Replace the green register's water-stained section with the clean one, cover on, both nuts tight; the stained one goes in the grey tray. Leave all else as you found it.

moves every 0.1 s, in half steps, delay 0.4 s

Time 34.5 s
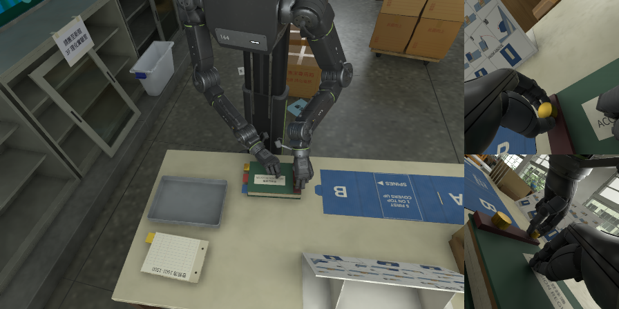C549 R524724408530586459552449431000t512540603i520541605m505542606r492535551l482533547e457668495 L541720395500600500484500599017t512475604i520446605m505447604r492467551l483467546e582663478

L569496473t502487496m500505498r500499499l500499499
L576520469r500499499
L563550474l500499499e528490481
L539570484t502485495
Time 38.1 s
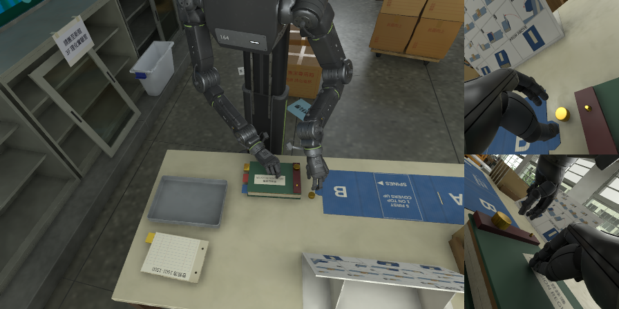C549 R524724408530586459552449431000t512540603i520541605m505542605r492535551l482533547e457668495 L552716396501600500480500598036t512485604i520436606m506437605r492466555l482467550e588659481

L471500561500532500500
L482500537
L491500517
hold
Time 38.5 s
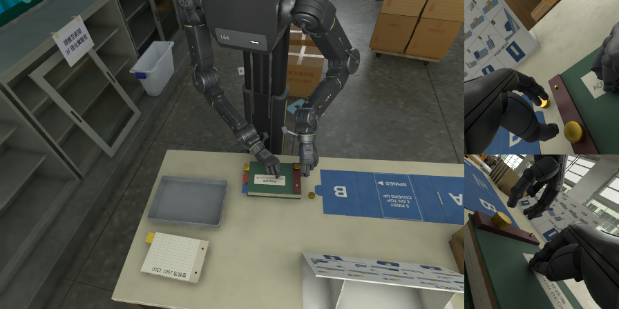C549 R524724408530586459552449431000t512540603i520541605m505542606r492535551l482533547e457668495 L546715410500600500504500600036t512485604i520436606m506437605r492466555l482467550e594652489

hold
hold
hold
hold
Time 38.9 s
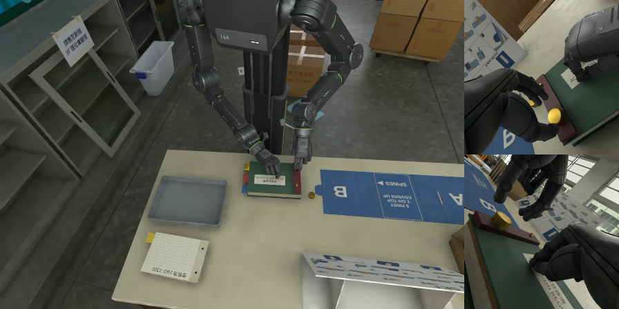C549 R524724408530586459552449431000t512540603i520541605m505542606r492535551l482533547e457668495 L543715415500600500512500599036t512485604i520436606m506437605r492466555l482467550e596650491

L499502498
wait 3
L498512499
L498524499
L498532499
L499532498502502501500
L499524498
L499514498
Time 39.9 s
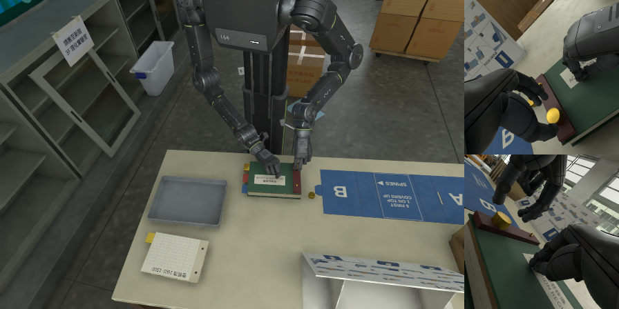C549 R524724408530586459552449431000t512540603i520541605m505542606r492535551l482533547e457668495 L543716415500600500512500599036t512485604i520436606m506437605r492466555l482467550e595651491

L499506498500500500500
hold
hold
hold
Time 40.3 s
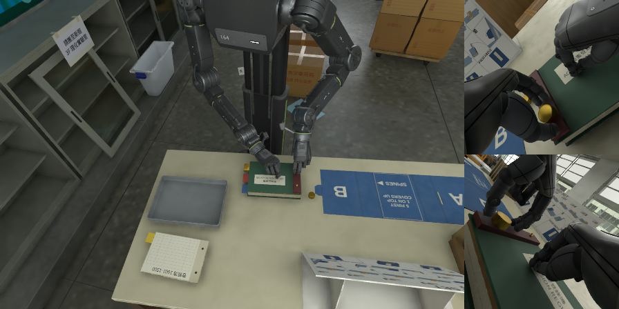C549 R524724408530586459552449431000t512540603i520541605m505542606r492535551l482533547e457668495 L543721415500600501513499599036t512485604i520436606m506437605r492466555l482467550e594652490

L498500486e504502484
L496500474e503508474
L485500471e494514473
L476500476e485518479
L473498475e483520478
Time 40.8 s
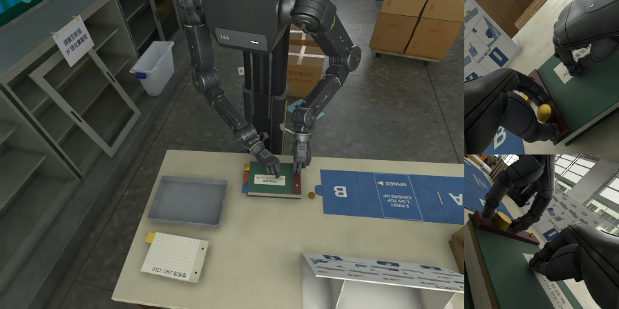C549 R524724408530586459552449431000t512540603i520541605m505542606r492535551l482533547e457668495 L543721415500600500513500599036t512485604i520436606m506437605r492466555l482467550e594652490

L478500469t501493500e486518475
L491498465t500490500e493512471
L508500464t499489500e504502472
L523500472t498490499e514494479
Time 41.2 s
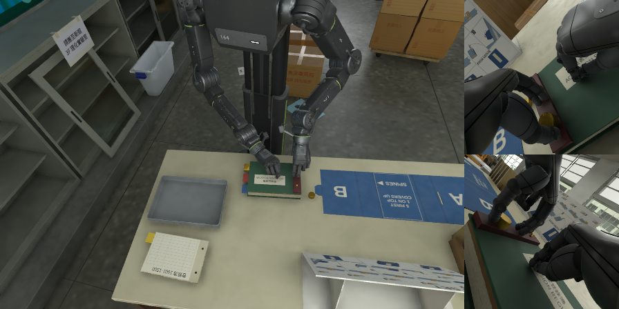C549 R524724408530586459552449431000t512540603i520541605m505542606r492535551l482533547e457668495 L541721411500600501513499599042t512491605i520436606m506437605r492466555l482467550e593654486

L533500484t497495499e522486489
L534500500t497498499e523482501
L529500514t498502500
L520500525t499505501
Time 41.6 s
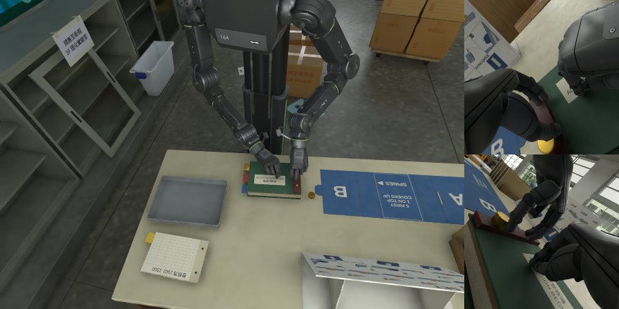C549 R524724408530586459552449431000t512540603i520541605m505542606r492535551l482533547e457668495 L540721406500600501513499599034t516483605i520436606m506437605r492466555l482467550e593656481

L507500531t500507501
L491502532t500509501
L477502528t502512501
L465502517t505513502
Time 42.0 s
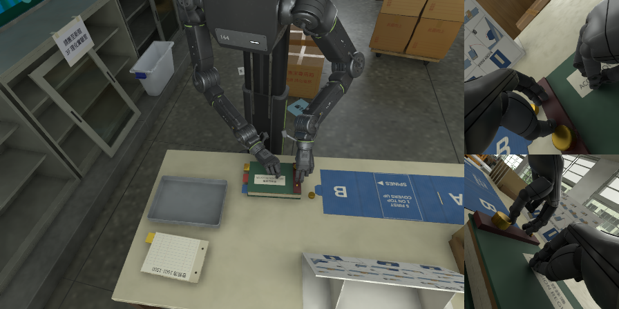C549 R524724408530586459552449431000t512540603i520541605m505542606r492535551l482533547e457668495 L544721405500600501513500599029t512478604i520436606m506437605r492466555l482467550e595653482

L459500504t510511502
L462500486t512504501
L473500473t510497500
L490500466t505494500
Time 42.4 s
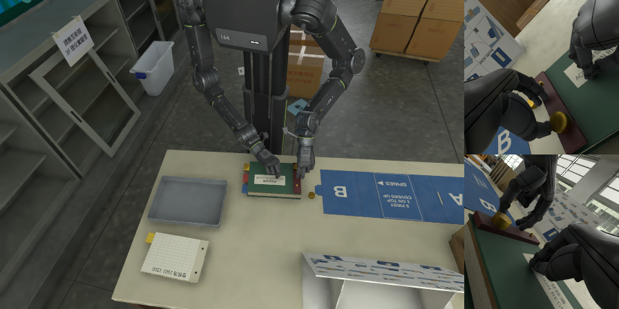C549 R524724408530586459552449431000t512540603i520541605m505542605r492535551l482533547e457668495 L545721410500600500513500599035t504484604i520436606m506437605r492466555l482467550e595653486

L507500467t502493500
L522500475t497494500
L531500484
L535500498t492497500
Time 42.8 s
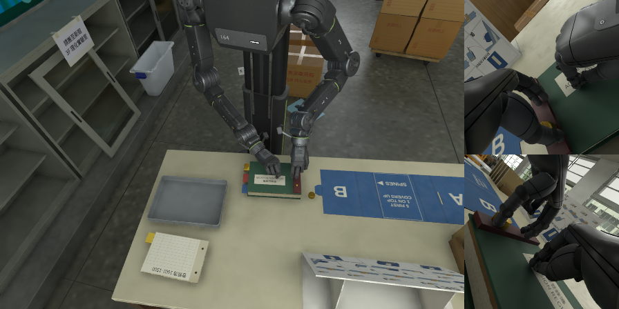C549 R524724408530586459552449431000t512540603i520541605m505542606r492535551l482533547e457668495 L539721408500600501513500599043t517492605i520436606m506437605r492466555l482467550e592656484

L533500513t491499500
L523502527t490502500
L509502535t492506500
L492502534t496508500
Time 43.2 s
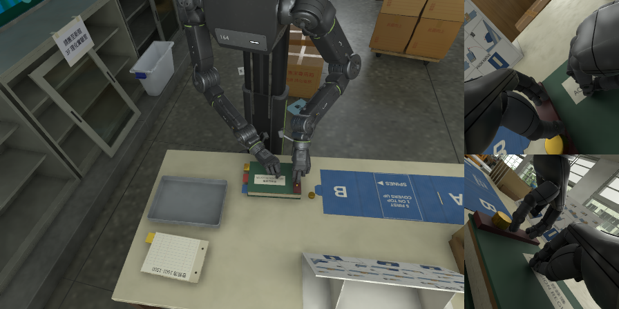C549 R524724408530586459552449431000t512540603i520541605m505542606r492535551l482533547e457668495 L541720405500600501513500599035t520484605i520436606m506437605r492466555l482467550e593655481

L478502530t500510500
L467502516t503510501
L461500503t508508501e479516498
L464498486t511503501e480518483
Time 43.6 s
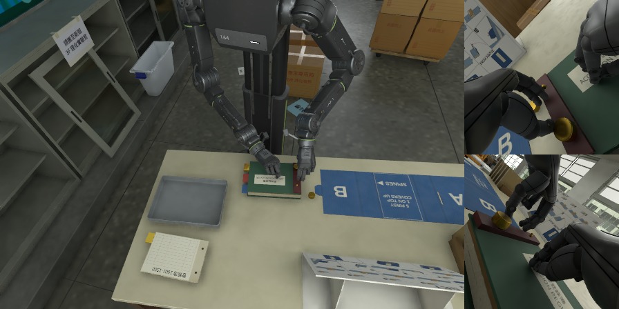C549 R524724408530586459552449431000t512540603i520541605m505542606r492535551l482533547e457668495 L546720408500600500513500599029t507478604i520436606m506437605r492466555l482467550e596652485

L473498473t512496501e484518476
L490500466t509491501e493512471
L506500465t505488500
L523500472t501490500
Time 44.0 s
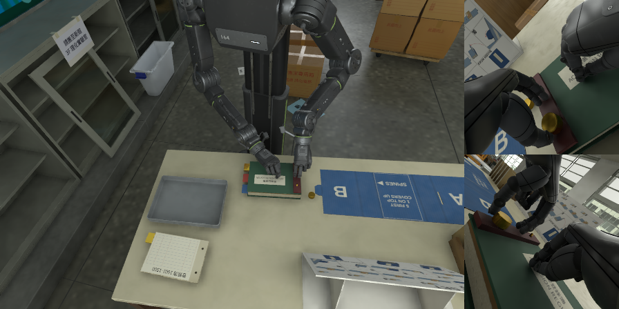C549 R524724408530586459552449431000t512540603i520541605m505542606r492535551l482533547e457668495 L541721411500600501513499599045t505494604i520436606m506437605r492466555l482467550e593654486

L531500484t498493500
L534500500t496496500
L531502513t495499500
L520502525t495502500
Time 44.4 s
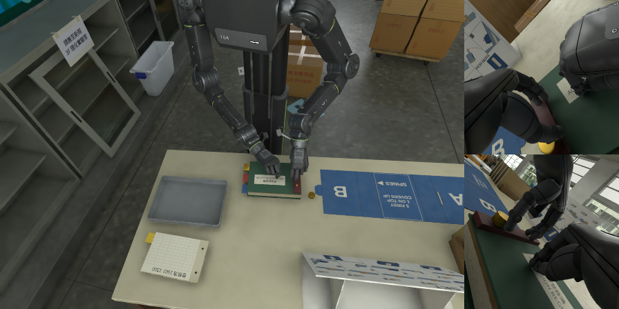C549 R524724408530586459552449431000t512540603i520541605m505542606r492535551l482533547e457668495 L539720406500600500513500599039t518489605i520436606m506437605r492466555l482467550e592656483

L508502533t494506500
L492502534t495509501
L481502533t498513502
L479502536t502515502
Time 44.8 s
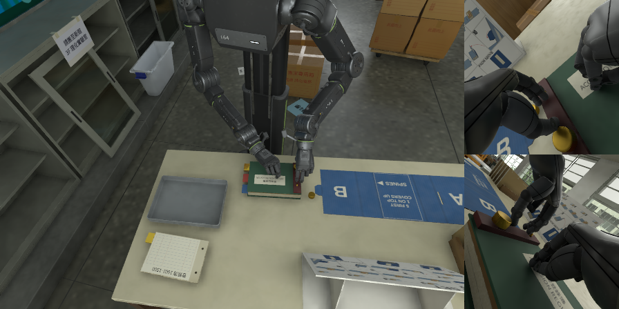C549 R524724408530586459552449431000t512540603i520541605m505542606r492535551l482533547e457668495 L545720406500600500513500599028t516477604i520436606m506437605r492466555l482467550e596653483

L486500536t507515502
L491498526t511509501
Lt505501500
L499500504t501496500
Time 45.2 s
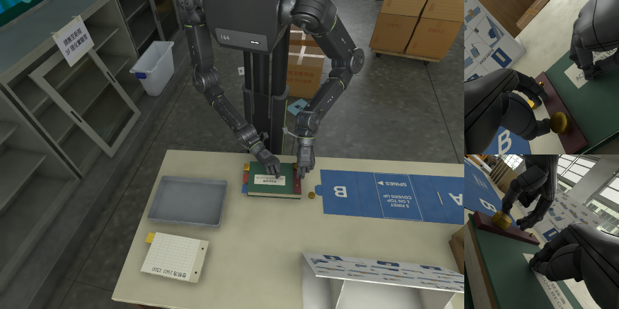C549 R524724408530586459552449431000t512540603i520541605m505542605r492535551l482533547e457668495 L545720410500600500513500599027t505476603i520436606m506437605r492466555l482467550e595652486

Lt499495500
Lt499496500
hold
L498502492
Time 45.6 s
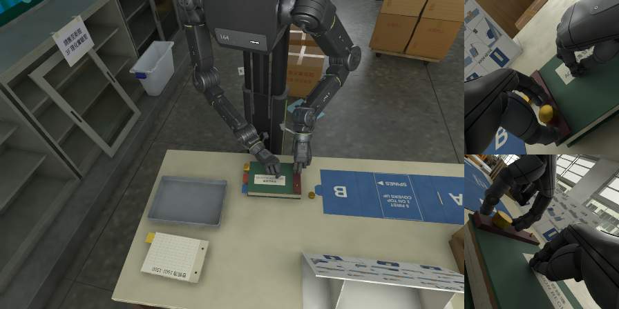C549 R524724408530586459552449431000t512540603i520541605m505542606r492535551l482533547e457668495 L543720414500600500513500599041t513490605i520436606m506437605r492466555l482467550e594652490

L497502482
L491502476
L478502477
L474502477
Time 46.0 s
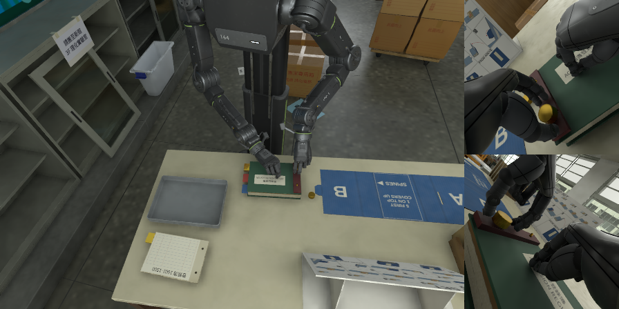C549 R524724408530586459552449431000t512540603i520541605m505542606r492535551l482533547e457668495 L543720414500600500513500599036t513486605i520436606m506437605r492466555l482467550e594652490

L474500470t501495500
L486500467t501493500
L499500463t500491500
L515500466t498491499
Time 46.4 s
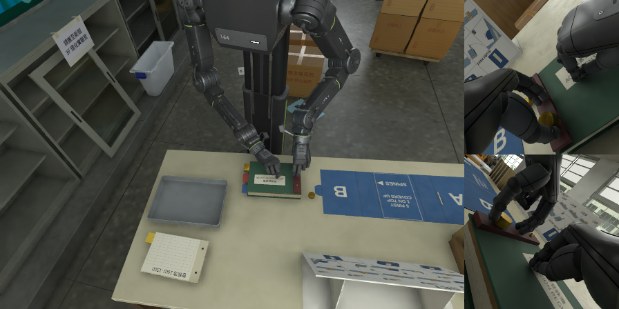C549 R524724408530586459552449431000t512540603i520541605m505542606r492535551l482533547e457668495 L541721411500600501513499599041t512490605i520436606m506437605r492466555l482467550e592654487

L528500477t497493499e521490481
L537500491t495494499e527482492
L535502506t495498499e527478506
L527502521t496501500e520480519
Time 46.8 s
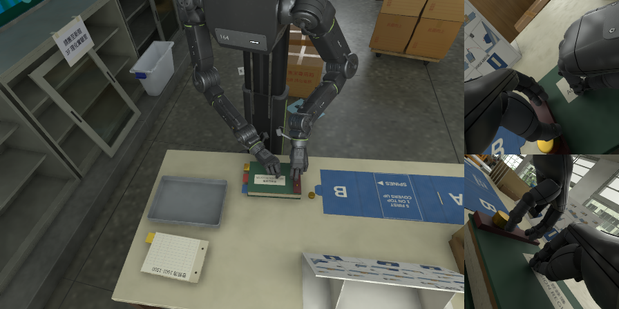C549 R524724408530586459552449431000t512540603i520541605m505542606r492535551l482533547e457668495 L540720406500600501513499599037t517486605i520436606m506437605r492466555l482467550e591656483

L513500529t497504500e510486526
L499500532t498507501e500494529
L484500530t501509501e489502526
L471502521t503510502e481510518
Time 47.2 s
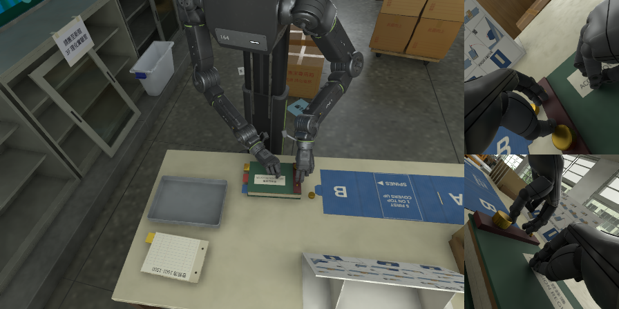C549 R524724408530586459552449431000t512540603i520541605m505542606r492535551l482533547e457668495 L545720406500600500513500599028t512477603i520436606m506437605r492466555l482467550e595653483

L463502509t506510502e475516508
L460500493t510505501e475520493
L466500479t512499501e478522482
L482498468t510494500e486516475
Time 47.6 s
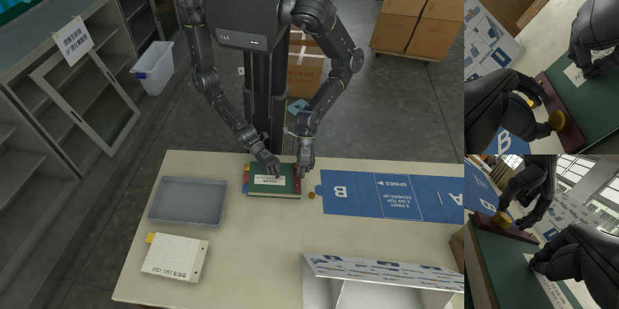C549 R524724408530586459552449431000t512540603i520541605m505542606r492535551l482533547e457668495 L545720411500600501513499599035t504484603i520436606m506437605r492466555l482467550e595653487

L499500463t506491500e498510471
L515500468t501493500e509500474
L527500479t499494500e518492484
L533500492t495496500e522484496
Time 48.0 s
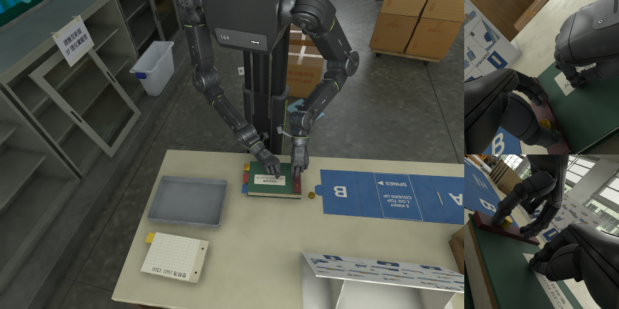C549 R524724408530586459552449431000t512540603i520541605m505542606r492535551l482533547e457668495 L539720409500600501513499599042t516491605i520436606m506437605r492466555l482467550e591656485

L535502506t493498500e523480508
L529502520t491501500e518480519
L516502531t491505500e511484528
L500502535t493509500e500492529
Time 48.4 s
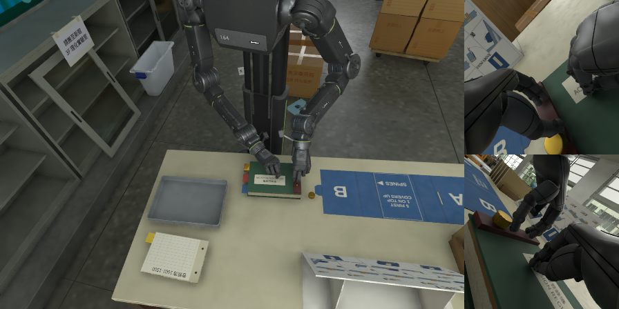C549 R524724408530586459552449431000t512540603i520541605m505542606r492535551l482533547e457668495 L542720405500600501513500599032t521481604i520436606m506437605r492466555l482467550e593655482

L485502532t496512501e490500528
L472502523t501514501e481510520
L461502510t505512501e475516508
L462500493t508506501e475520495
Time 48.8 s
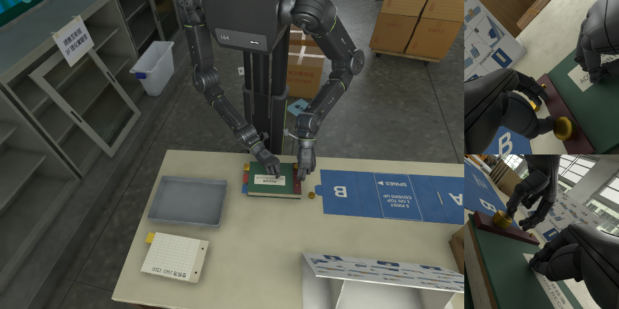C549 R524724408530586459552449431000t512540603i520541605m505542605r492535551l482533547e457668495 L546720408500600500513500599026t509476603i520436606m506437605r492466555l482467550e596652485

L469500480t510500501e478520484
L482500470t510495501e488516474
L498500465t507491501e498510471
L513500467t503488500e509500474
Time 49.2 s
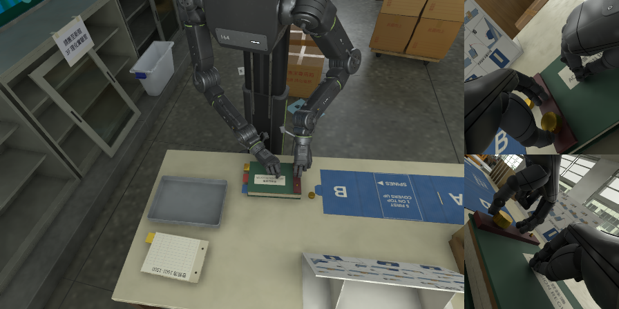C549 R524724408530586459552449431000t512540603i520541605m505542606r492535551l482533547e457668495 L541721411500600501513499599045t506494604i520436606m506437605r492466555l482467550e592654487

L527500477t499489500e518492484
L535500491t495492500e522484496
L535502506t493495500e523480508
L529502520t491500500e518480519
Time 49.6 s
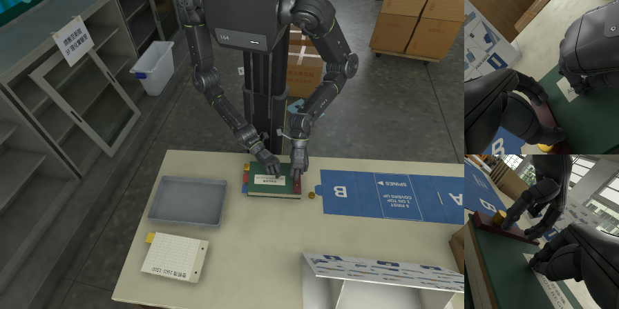C549 R524724408530586459552449431000t512540603i520541605m505542606r492535551l482533547e457668495 L540720406500600501513499599040t520490605i520436606m506437605r492466555l482467550e591656483

L516502531t491504500e511484528
L500502535t493508501e501492531
L485502534t496511501e490500528
L479502534t500513502e487502527
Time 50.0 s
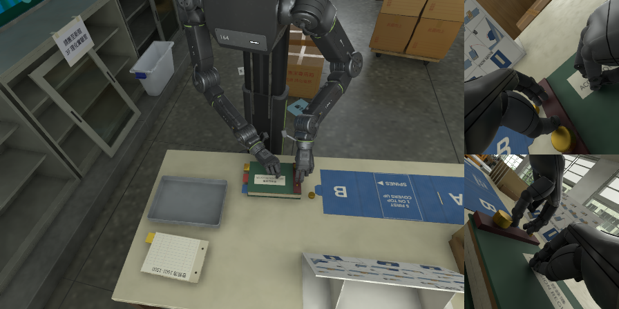C549 R524724408530586459552449431000t512540603i520541605m505542606r492535551l482533547e457668495 L545720406500600500513500599026t516476604i520436606m506437605r492466555l482467550e595654483

L483498534t505513501e490498530
L490498530t508508501e495494526
Lt507502500e498494520
Lt503497500
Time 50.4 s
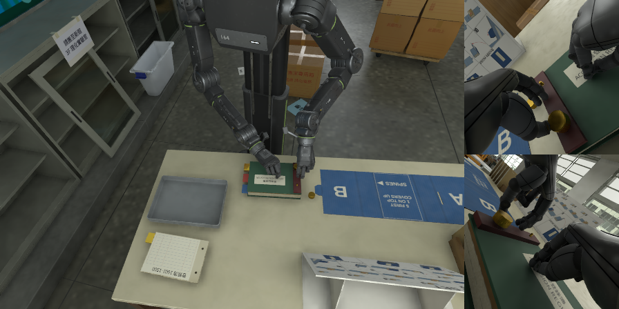C549 R524724408530586459552449431000t512540603i520541605m505542606r492535551l482533547e457668495 L545720411500600501513499599034t504483604i520436606m506437605r492466555l482467550e595653488

Lt501495500
hold
hold
L496502487
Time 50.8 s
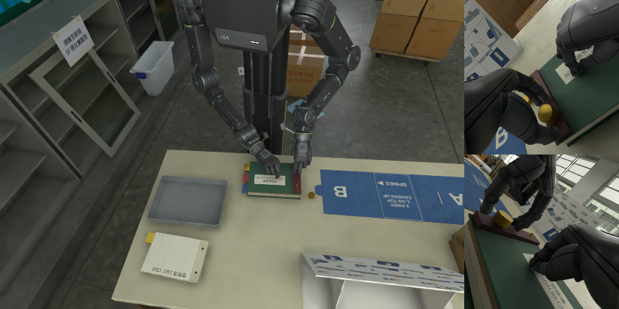C549 R524724408530586459552449431000t512540603i520541605m505542606r492535551l482533547e457668495 L543720415500600500513500599040t513489604i520436606m506437605r492466555l482467550e594652491

L492502475
L484502474
L476502476
L473500475
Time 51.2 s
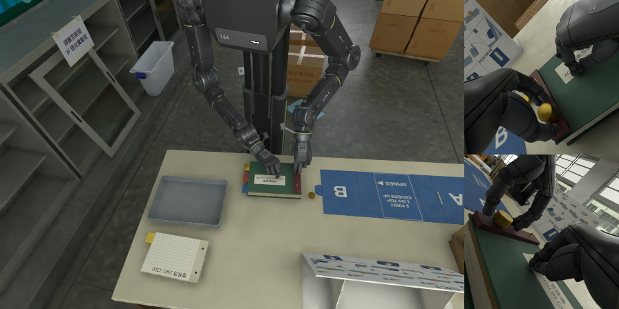C549 R524724408530586459552449431000t512540603i520541605m505542606r492535551l482533547e457668495 L543720415500600500513500599036t513485604i520436606m506437605r492466555l482467550e594652491

L480500468498498499500t500494500
L493500464t500492500
L508500464t499490500
L522500470500500500500t498491499
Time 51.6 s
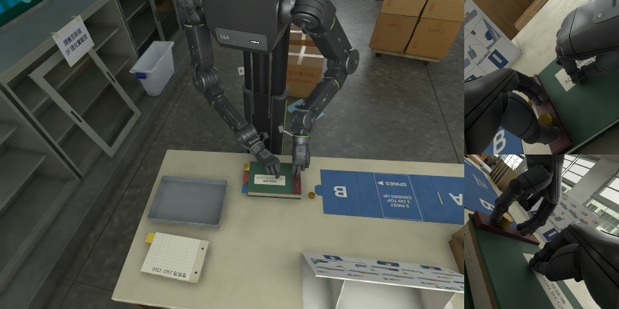C549 R524724408530586459552449431000t512540603i520541605m505542606r492535551l482533547e457668495 L540720411500600501513499599042t512491605i520436606m506437605r492466555l482467550e591655487

L534500481t496493499
L535500500t495498499
L532502515t495501500
L521502527t496504500e520482519
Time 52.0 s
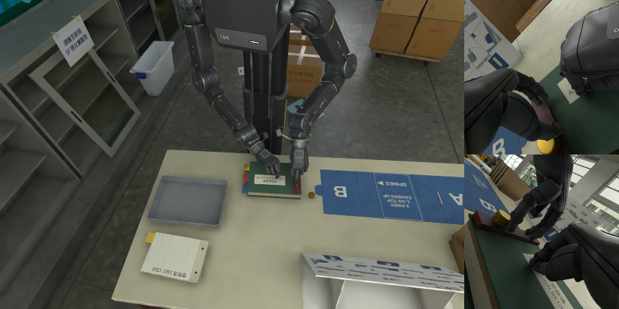C549 R524724408530586459552449431000t512540603i520541605m505542606r492535551l482533547e457668495 L540720406500600500512500599035t517485605i520436606m506437605r492466555l482467550e590657485

L507502531t497507501
L491502532t499510501
L477502528t502511501
L467500516t505511501
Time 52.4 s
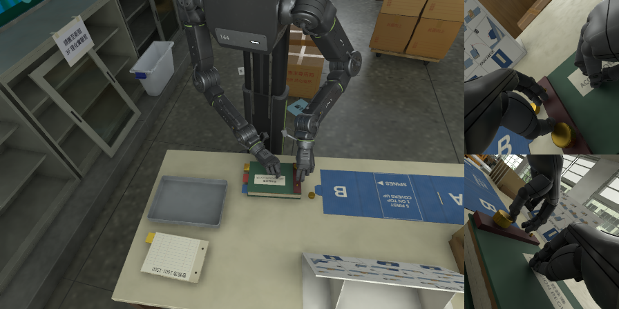C549 R524724408530586459552449431000t512540603i520541605m505542606r492535551l482533547e457668495 L545720407500600500512500599026t511476603i520436606m506437605r492466555l482467550e594654485

L461500501t508508501
L464500484t510503501
L475500472t510497501
L491500465t505494501
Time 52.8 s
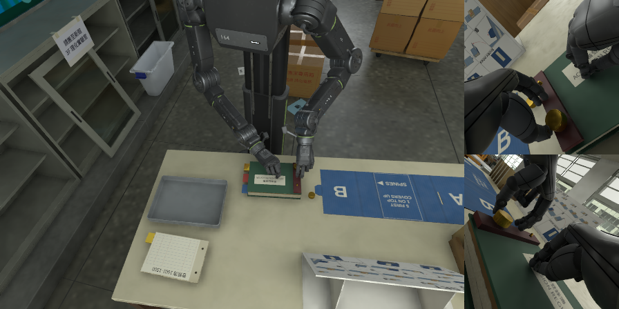C549 R524724408530586459552449431000t512540603i520541605m505542606r492535551l482533547e457668495 L544720411500600500512500599038t505487603i520436606m506437605r492466555l482467550e594653488

L507500467t502494500
L522500475t499495500
L531500484t497496500
L535500500t495498500
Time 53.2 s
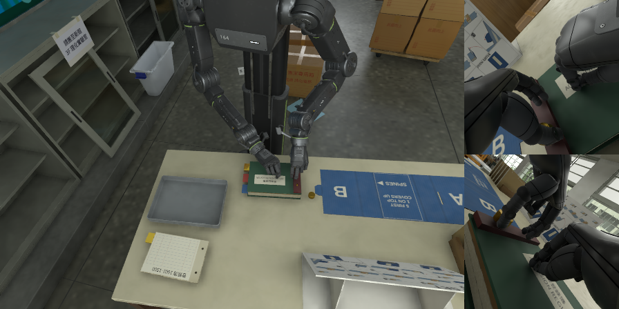C549 R524724408530586459552449431000t512540603i520541605m505542606r492535551l482533547e457668495 L539720408500600500512500599041t517490605i520436606m506437605r492466555l482467550e590656485

L532502515t494501500
L523502528t495504500
L509504535t496508501
L490502535t499510501
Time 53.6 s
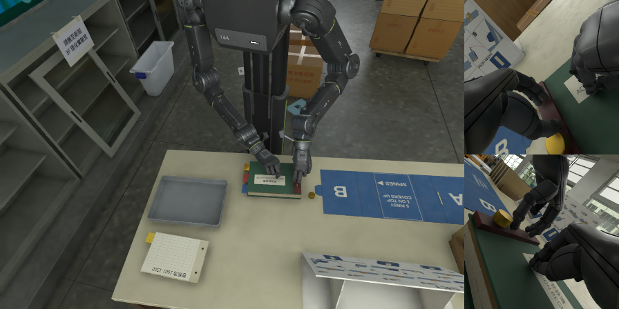C549 R524724408530586459552449431000t512540603i520541605m505542606r492535551l482533547e457668495 L543720405500600500512500599031t517480604i520436606m506437605r492466555l482467550e593655483

L478502530t502509501
L480498529t504505500
L488496531t506501500
L497496524t505498500
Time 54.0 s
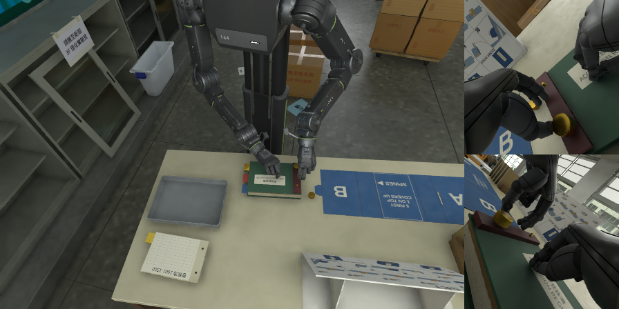C549 R524724408530586459552449431000t512540603i520541605m505542606r492535551l482533547e457668495 L546720409500600500512500599035t508484604i520436606m506437605r492466555l482467550e594653487

Lt501497500
Lt500496500
Lt499497500
hold
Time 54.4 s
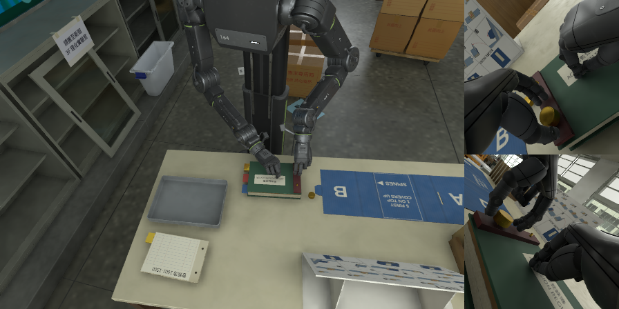C549 R524724408530586459552449431000t512541603i520541605m505542606r492535551l482533547e457668495 L543720414500600500512500599040t513489605i520436606m506437605r492466555l482467550e593653492

hold
Lt500495500i500507500m500506500
Lt500489500i500512500m500511500
Lt500489500i500507500m500506500
Lt500496500i500506500m500506500
Lt500497499i499504499m500503499
